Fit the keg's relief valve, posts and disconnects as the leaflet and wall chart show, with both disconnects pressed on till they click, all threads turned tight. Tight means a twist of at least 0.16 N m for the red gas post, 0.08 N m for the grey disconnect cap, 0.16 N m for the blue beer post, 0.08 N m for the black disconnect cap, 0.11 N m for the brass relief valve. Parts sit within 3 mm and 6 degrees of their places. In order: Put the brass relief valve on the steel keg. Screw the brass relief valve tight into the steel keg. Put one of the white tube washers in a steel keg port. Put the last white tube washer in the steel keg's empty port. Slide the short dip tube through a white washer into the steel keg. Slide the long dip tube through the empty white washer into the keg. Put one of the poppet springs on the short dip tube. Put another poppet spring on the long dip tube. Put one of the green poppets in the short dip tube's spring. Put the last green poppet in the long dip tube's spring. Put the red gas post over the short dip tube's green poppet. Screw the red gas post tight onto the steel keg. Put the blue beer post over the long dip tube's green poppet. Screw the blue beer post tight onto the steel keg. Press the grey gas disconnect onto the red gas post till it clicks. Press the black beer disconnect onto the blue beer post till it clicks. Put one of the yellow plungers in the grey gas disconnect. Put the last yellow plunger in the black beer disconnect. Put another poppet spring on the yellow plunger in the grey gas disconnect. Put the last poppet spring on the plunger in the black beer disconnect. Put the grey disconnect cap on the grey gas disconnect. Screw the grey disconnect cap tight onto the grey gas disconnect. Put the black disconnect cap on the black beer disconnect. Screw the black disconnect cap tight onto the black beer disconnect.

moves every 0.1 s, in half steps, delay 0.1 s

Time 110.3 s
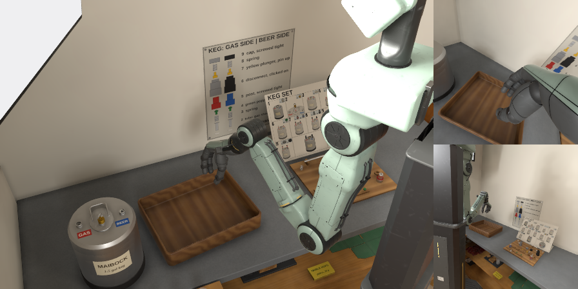C540 R494768535479597484456505590035t519529649i531583650m508584650r487548580e565763462

R601496540502516491500t500503500i500495500m500495500
R600496541503516494500t500499500m500499500
R598494540503516494500t500503499i500496499m500497499r500500498
R598494540501516493500t500501500i500499500m500498500r500500499
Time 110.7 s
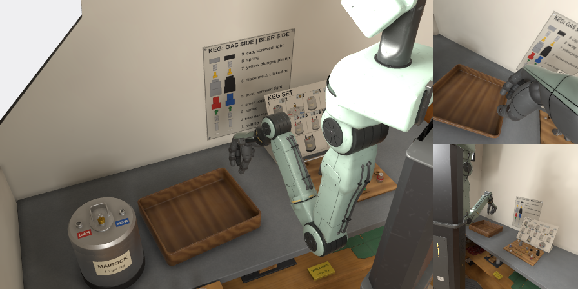C540 R513767543481597488466505594025t519534649i531577650m508578650r487548580e567763461

R600496541501516493500t500502500i500499500m500499500
R598496540501514493500t500503499i500498499m500499499r500501498
R598494540501514493500t500501500i500500499m500499500r500500501
R600494541502516491500i500501500
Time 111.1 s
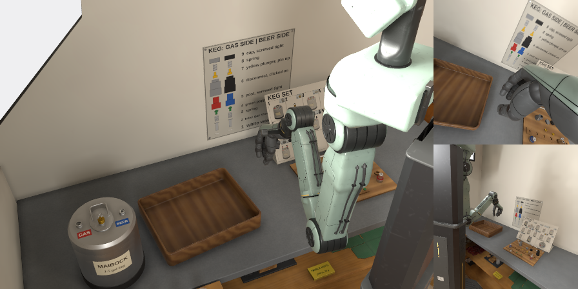C540 R535766551483598490477506597021t520536648i531575650m508576649r487548578e569763463

R600494541502516491500m500500501
R598494540501516493500
R600494541501516493500
R600494541501516493500
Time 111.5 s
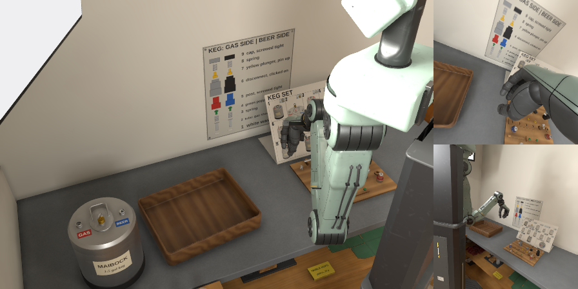C540 R557765560486599493489505599021t519536649i531576650m508576650r487548580e571762469

R600494541503516494500
R600494541501516493500
R598494540501516493500
R600494541504516493500
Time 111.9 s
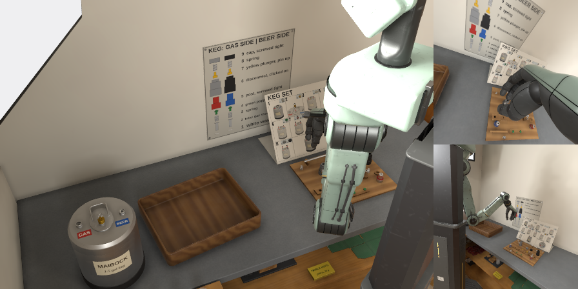C540 R580764569489599495501505600021t519536649i531576650m508576650r487548580e575761478

R600494541504516493500
R600492541501516493500
R600494541501516493500
R599494543501514493500
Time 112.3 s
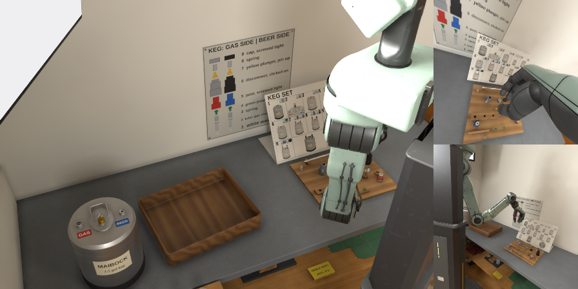C540 R605762579493600497515504599021t519536649i531576650m508576650r487548580e584757489

R598494540503514494500
R600492541504516493500
R598492540504516493500
R594494539503516494500
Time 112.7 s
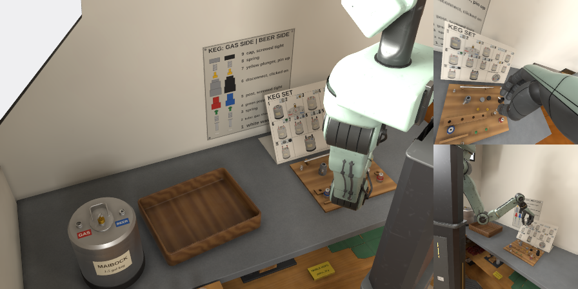C540 R627761589497600499526502597021t519536649i531576650m508576650r487548580e593751497

R574496531503512494500
R552496523503508494500
R528498511
hold
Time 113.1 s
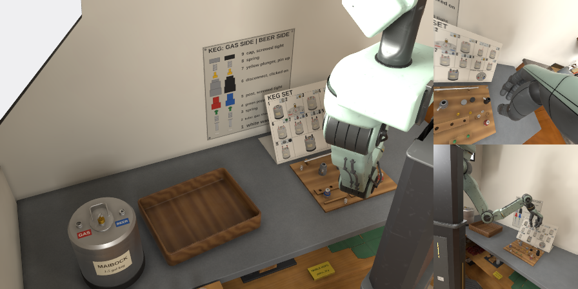C540 R641761594499600500533501594021t519536649i531576650m508576650r487548580e598748502

hold
hold
hold
R500504500
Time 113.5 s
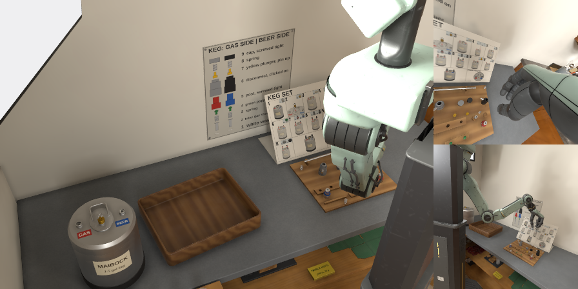C540 R642760595500600500534500594021t519536649i531576650m508576650r487548580e598748502

R500514500e500514503
R500524500e500526503
R500532500e500534503
R500540500e500538500
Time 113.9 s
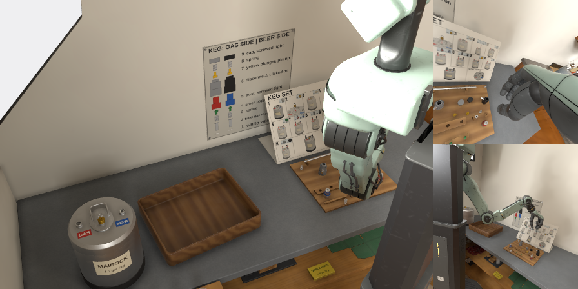C540 R642764595500600500534500594021t519536649i531576650m508576650r487548580e598751502

R500552500e497542497
R500546500e499540499
R500540500e500540500
R500538500e500540500
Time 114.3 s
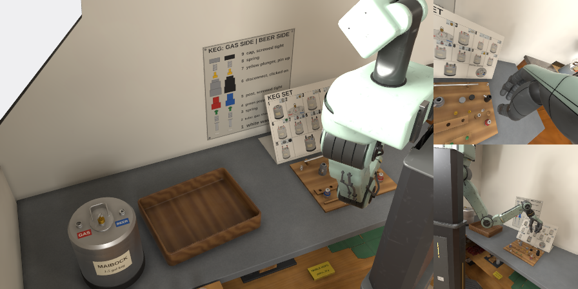C540 R642774595500600500534500594021t519536649i531576650m508576650r487548580e598760501

R500538500e499538501
R500538500e500538500
R500536500e499538501
R499538499e500538500
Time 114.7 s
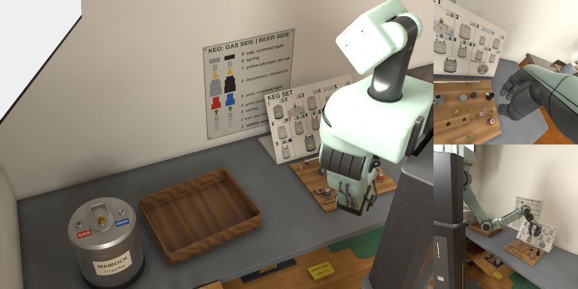C540 R642783595500600500534500594021t519536649i531576650m508576650r487548580e598769501

R499538499e500538500
R500536500e500538503
R500538500e500540503
R500540500e500540500
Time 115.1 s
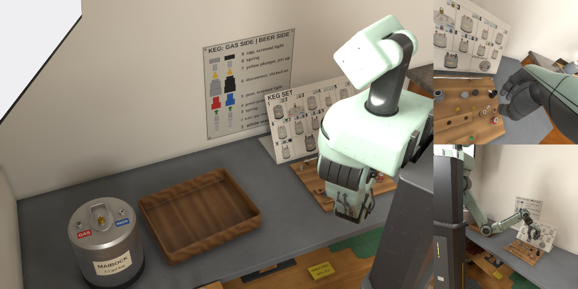C540 R642791595500600500534500594021t519536649i531576650m508576650r487548580e598777501

R500538500e499538501
R500536500e500538503
R500540500e500540500
R500540500e500540500
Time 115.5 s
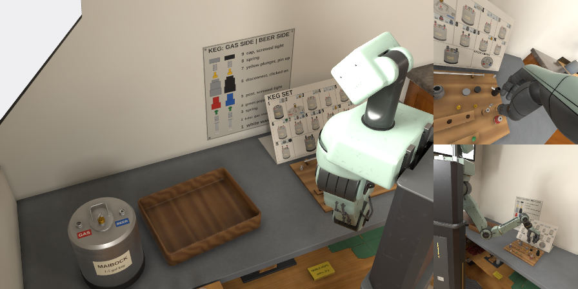C540 R642800595500600500534500594021t519536649i531576650m508576650r487548580e598786501

R499538499e500540500
R500540500e500540500
R500540500e500540500
R500534500e500538503
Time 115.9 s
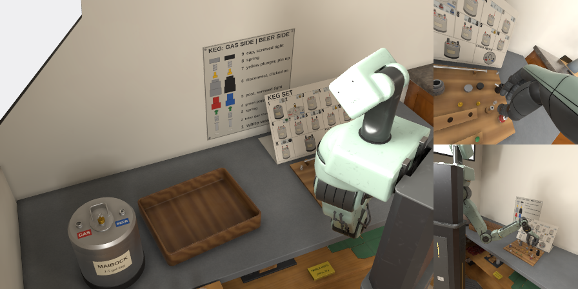C540 R642809595500600500534500594021t519536649i531576650m508576650r487548580e598795501

R500526500e503536505
R500516500e502524504
hold
hold
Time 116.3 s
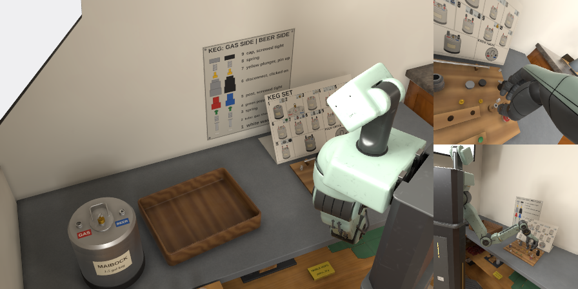C540 R642815595500600500534500594021t519536649i531576650m508576650r487548580e598803502

hold
hold
hold
R499520499
R499538499
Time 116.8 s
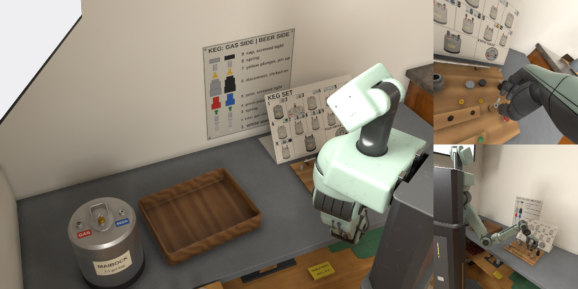C540 R642815595500600500534500594021t519536649i531576650m508576650r487548580e598803502

R499544499500502500500
R500540500
R501532499
R501518499
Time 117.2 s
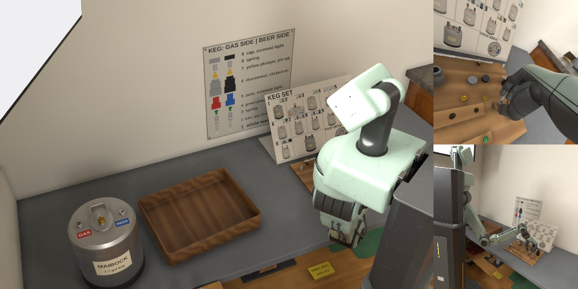C540 R642824595500600500534500594021t519536649i531576650m508576650r487548580e596805499

R500508500
hold
hold
Rt500502500i500499500m500498500
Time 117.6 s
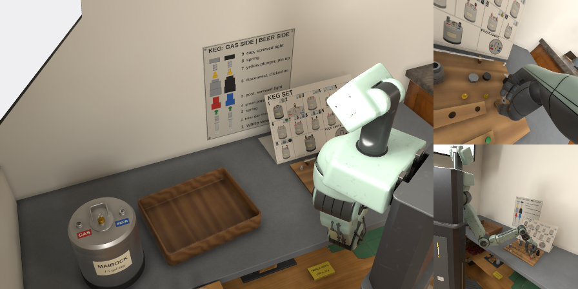C540 R642826595500600500534500594021t519536649i531576650m508576650r487548580e596805498

Rt500505500i500495500m500495500
Rt500505500m500495500
Rt500505500i500495500m500495500
Rt500504500i500495500m500495500
Rt500504500i500495500m500495500
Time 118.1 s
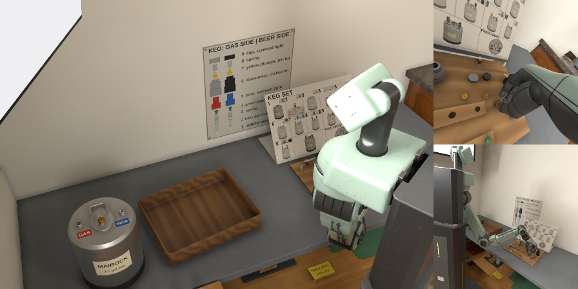C540 R642826595500600500534500594010t520541649i531571650m508571650r487548580e596805498

Rt500504500i500495500m500494500
Rt500502499i499499499m500499499
Rt500506498i499498499m500498498r500500498
Rt501510496i499497498m500497497r500500496
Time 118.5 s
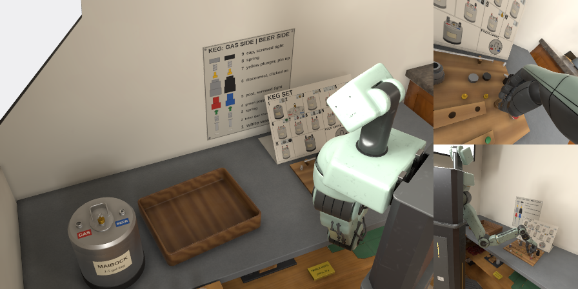C540 R642826595500600500534500594005t520543649i531567650m508567650r487548580e596805498

Rt501510497i499495499
Rt501510497i499495498m500496498r500500496
Ri499494498r500500497
Rr500500497
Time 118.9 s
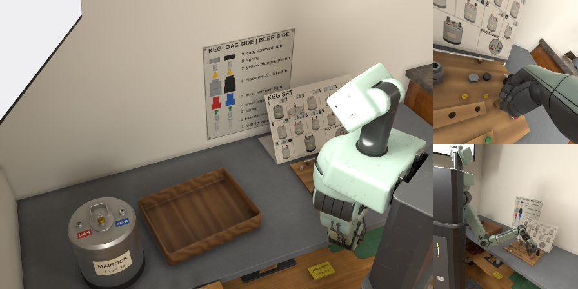C540 R642826595500600500534500594003t520545648i531568650m508567649r487548575e596805498

Rr500501497
hold
R499490499r500501497e500490500
R500474500e500474500
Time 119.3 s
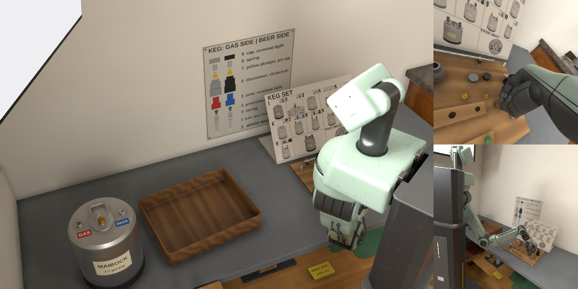C540 R642826595500600500534500594003t520545648i531567650m508567649r487549571e596805498

R500460500r500501497e501460501
R500452500e503456503
R500450500e502456504
R499458499r499502499e501458501
